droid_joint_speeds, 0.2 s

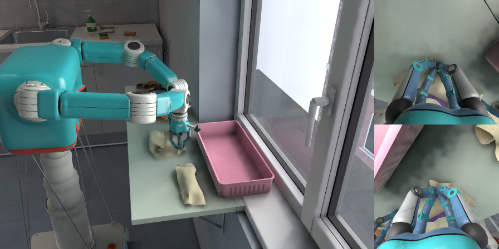R joints 86 30 -88 76 91 -74 -118, 514 -93 32, 0 0 -100, -100 0 0, 7, tips 0 -9 123, 7 0 123, 0 11 123, -6 0 124. L joints 89 20 -94 63 -81 70 52, 527 50 15, -1 -1 -100, 99 -11 -1, 3, tips 0 8 125, 13 0 124, 0 -8 125, -12 0 125. Torso joints 384. Base. Camera 335 -1285 768, 15 87 -47, 98 -18 -1

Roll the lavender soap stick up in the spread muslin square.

[0.02, 0.02, 0.01, 0.08, 0.00, -0.01, 0.06, 1.00, 0.000, 0.000, 0.000, 0.000, 0.000, 0.000, 0.000, 0.000, 0.000, 0.000, 0.000, 0.000, 0.08, 0.11, 0.01, 0.20, 0.01, 0.04, 0.18, 1.00, 0.000, -0.040, -0.020, -0.059, 0.000, -0.026, 0.000, 0.058, -0.030, 0.026, 0.000, -0.027, 0.000, 0.000, 0.000, 0.00]
